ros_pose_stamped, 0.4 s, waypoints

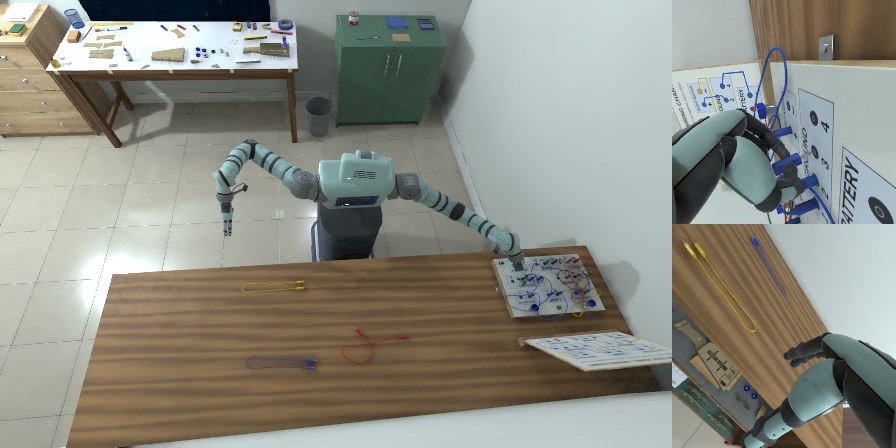R 244 -550 192, -1 -15 -99, 100 -1 -1, 81, tips 13 -10 103, 18 89 104, 3 90 105. L 526 723 60, 17 72 -67, -98 21 -2, 2, tips 15 -27 91, 15 -46 92, 6 -38 52. Base. Camera 967 -232 1389, -50 9 -86, 9 99 5
right_pose: {position: {x: 0.2441, y: -0.5503, z: 0.1919}, orientation: {x: 0.708, y: 0.702, z: -0.058, w: 0.048}}
right_gripper: {position: 0.0806}
right_thumb: {thumb_x: 0.0126, thumb_y: -0.0104, thumb_z: 0.1033}
right_index: {index_x: 0.0178, index_y: 0.0890, index_z: 0.1043}
right_middle: {middle_x: 0.0034, middle_y: 0.0896, middle_z: 0.1053}
left_pose: {position: {x: 0.5263, y: 0.7229, z: 0.0598}, orientation: {x: -0.577, y: 0.709, z: 0.249, w: 0.320}}
left_gripper: {position: 0.0019}
left_thumb: {thumb_x: 0.0150, thumb_y: -0.0274, thumb_z: 0.0905}
left_index: {index_x: 0.0154, index_y: -0.0461, index_z: 0.0924}
left_middle: {middle_x: 0.0055, middle_y: -0.0378, middle_z: 0.0523}
base: {forward: 0.0000, left: 0.0000, turn_left: 0.000}

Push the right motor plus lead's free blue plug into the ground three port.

left_pose: {position: {x: 0.5324, y: 0.7278, z: 0.0511}, orientation: {x: -0.577, y: 0.709, z: 0.249, w: 0.321}}
left_gripper: {position: 0.0000}
left_thumb: {thumb_x: 0.0166, thumb_y: -0.0387, thumb_z: 0.0848}
left_index: {index_x: 0.0185, index_y: -0.0358, index_z: 0.0855}
left_middle: {middle_x: 0.0055, middle_y: -0.0382, middle_z: 0.0528}
